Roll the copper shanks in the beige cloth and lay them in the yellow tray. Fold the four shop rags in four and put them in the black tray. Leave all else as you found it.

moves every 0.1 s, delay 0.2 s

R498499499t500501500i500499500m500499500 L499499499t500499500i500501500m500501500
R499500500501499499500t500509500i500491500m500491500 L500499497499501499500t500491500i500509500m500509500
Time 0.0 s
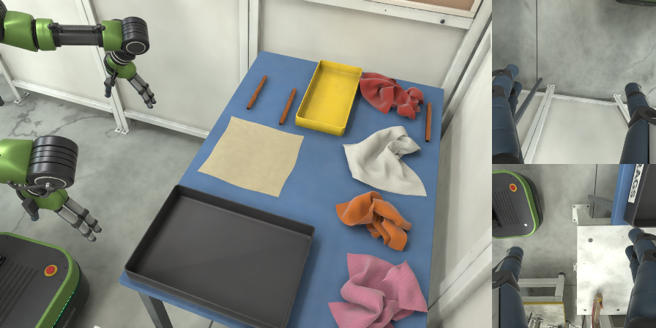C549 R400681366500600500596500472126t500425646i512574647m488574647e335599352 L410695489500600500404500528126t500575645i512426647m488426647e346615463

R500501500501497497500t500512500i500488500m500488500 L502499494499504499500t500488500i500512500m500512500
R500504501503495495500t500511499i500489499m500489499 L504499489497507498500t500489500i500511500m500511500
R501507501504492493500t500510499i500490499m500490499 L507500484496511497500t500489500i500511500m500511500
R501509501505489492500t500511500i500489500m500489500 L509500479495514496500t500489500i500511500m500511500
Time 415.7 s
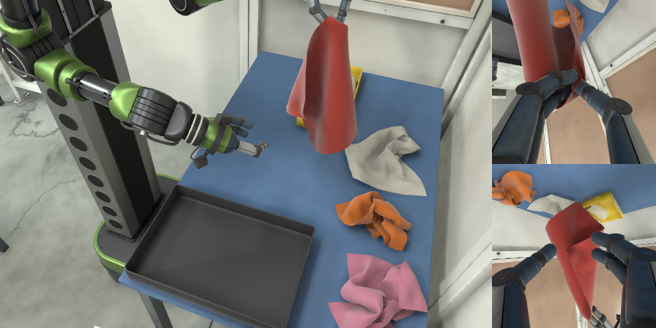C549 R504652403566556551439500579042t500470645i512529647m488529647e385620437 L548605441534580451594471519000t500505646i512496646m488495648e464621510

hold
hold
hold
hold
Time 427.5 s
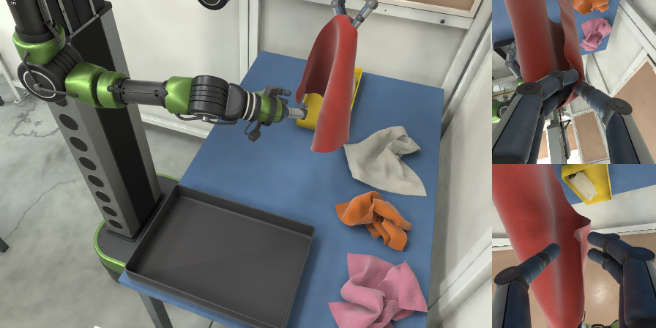C549 R529650431560544567425500567033t500474646i512525647m488524647e397623424 L556606440492580441583472451000t500505646i512497646m488495648e481617510

R503501512
hold
hold
hold
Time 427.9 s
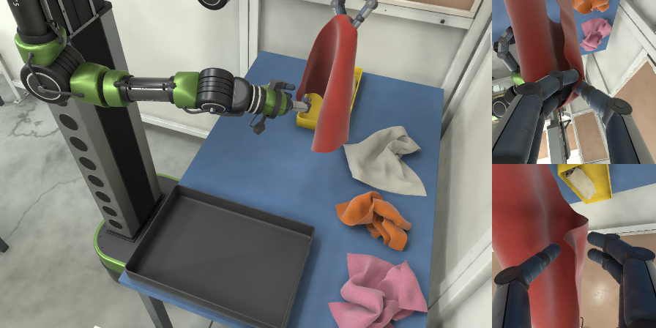C549 R531651436560544567425500567033t500474646i512525647m488524647e399623423 L556606440492580441583472451000t500505646i512497646m488495648e481617510

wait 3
Rt500503500i500497500m500497500
Rt500505500i500494500m500495500
Rt500505500m500495500
Rt500505500i500494500m500495500
Rt500505500i500494500m500495500
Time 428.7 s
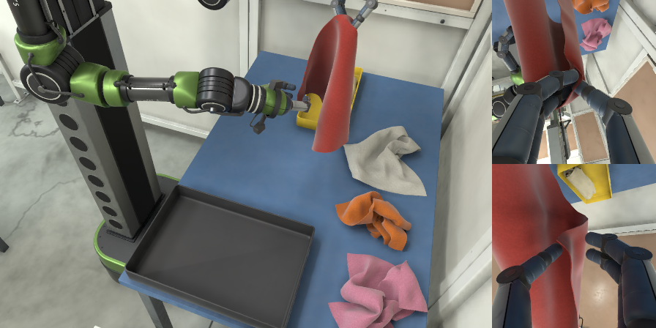C549 R531651437560544567425500567026t500478646i512521647m488521647e399623423 L556606440492580441583472451000t500505646i512497646m488495648e481617510

Rt500505500i500494500m500495500
Rt500505500i500494500m500495500
Rt500505500i500494500m500495500
Rt500505500i500494500m500495500
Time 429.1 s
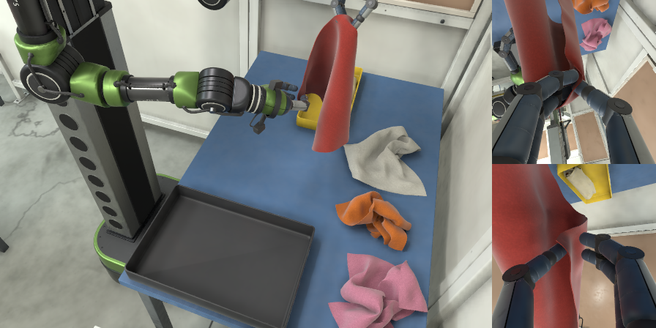C549 R531651437560544567425500567014t500484646i512514647m488516647e399623423 L556606440492580441583472451000t500505646i512497646m488495648e481617510

Rt500505500i500494500m500494500
Rt500506500i500494500m500494500
Rt500506500m500494500
Rt500503499i500497499m500497499
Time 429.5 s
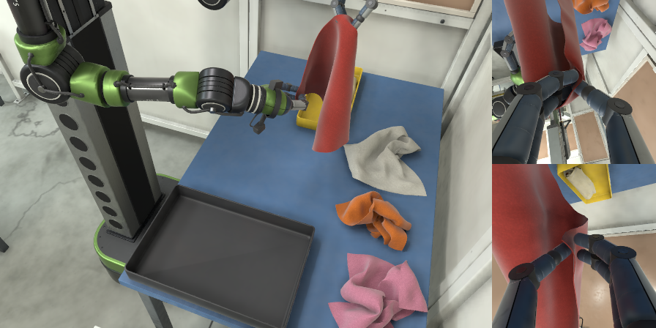C549 R531651437560544567425500567002t500490646i512508647m488510647e399623423 L556606440492580441583472451000t500505646i512497646m488495648e481617510

Rt500510495i500490496m500492496
Rt500518490i500483492m500485493
Rt500523487i500480490m500483491
Rm500484492
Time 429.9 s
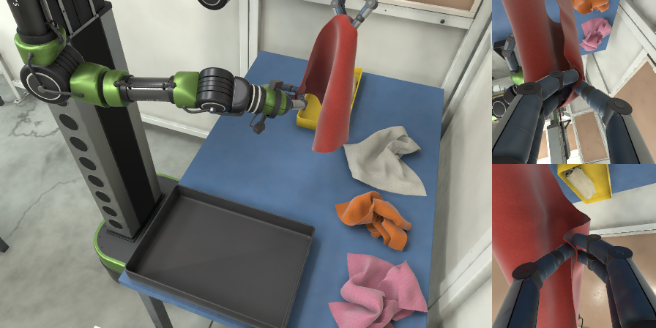C549 R531651437560544567425500567000t500493645i512505647m488505646e399623423 L556606440492580441583472451000t500505646i512497646m488495648e481617510

hold
Rt500521488
hold
hold
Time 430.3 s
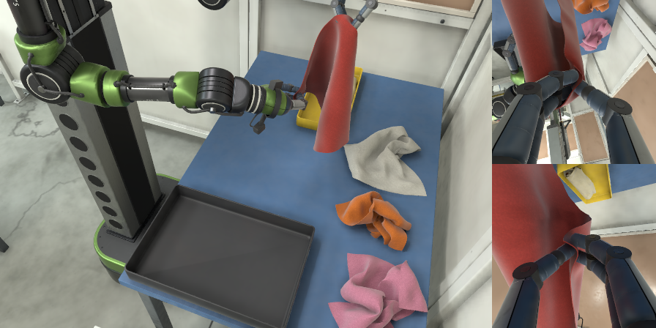C549 R531651437560544567425500567000t500494645i512504647m488504646e399623423 L556606440492580441583472451000t500505646i512497646m488495648e481617510

hold
hold
hold
hold
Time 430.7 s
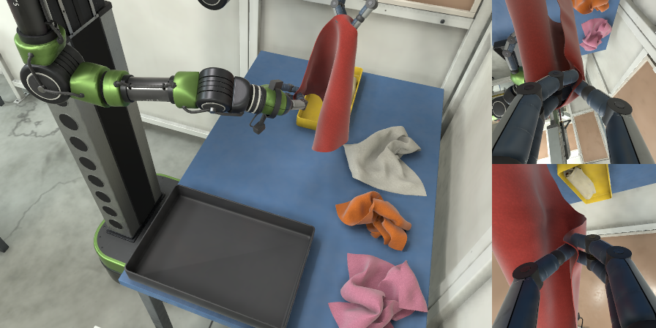C549 R531651437560544567425500567000t500494645i512504647m488504646e399623423 L556606440492580441583472451000t500505646i512497646m488495648e481617510

hold
hold
hold
hold
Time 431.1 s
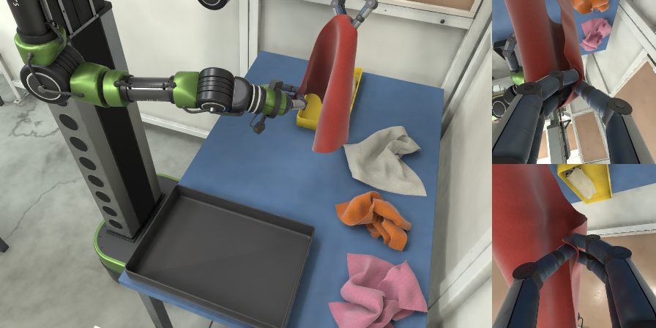C549 R531651437560544567425500567000t500494645i512504647m488504646e399623423 L556606440492580441583472451000t500505646i512497646m488495648e481617510

hold
hold
hold
hold
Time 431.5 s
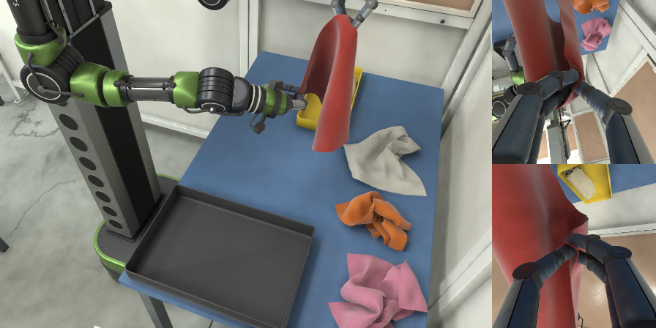C549 R531651437560544567425500567000t500494645i512504647m488504646e399623423 L556606440492580441583472451000t500505646i512497646m488495648e481617510

hold
hold
hold
hold
hold
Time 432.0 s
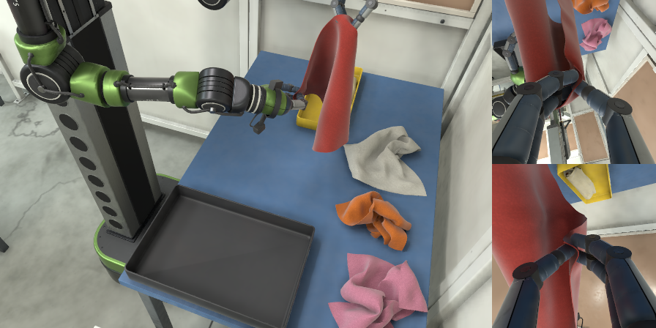C549 R531651437560544567425500567000t500494645i512504647m488504646e399623423 L556606440492580441583472451000t500505646i512497646m488495648e481617510

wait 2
R498501498498500500500 L499500502
R496502496497500501500 L498502504500499499500
R494503493494500501500 L498505506501497499500
R492504490492499502500 L497507508501496499500
R490504487490499502500 L497508510501495499500
R490504485489499502500 L497509511501494499500
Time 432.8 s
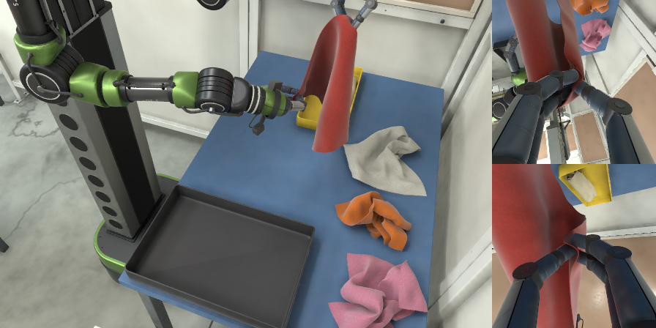C549 R530652435560546566425502567000t500494645i512504647m488504646e398623423 L556606441494580441583471452000t500505646i512497646m488495648e480617510

R490503485488500502500 L497510512502493498500
R490503485488500502500 L497510512502493498500
R490501484488500502500 L497511512502494498500
R491500484488500503500 L497510512502494499500
